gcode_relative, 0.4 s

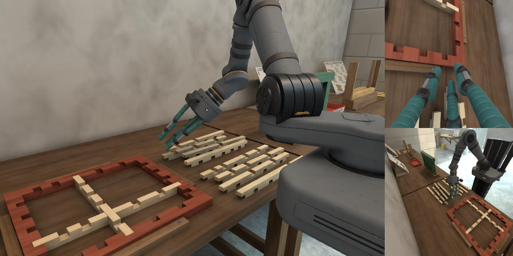R 586 89 96, 44 56 -70, 44 54 72, 31. Base. Camera -52 563 397, 70 -64 -31, -67 -74 1

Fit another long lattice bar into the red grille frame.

G91 G1 X-47.2 Y-89.1 Z0.8 A-1.2 B0.7 C17.7 S31.1
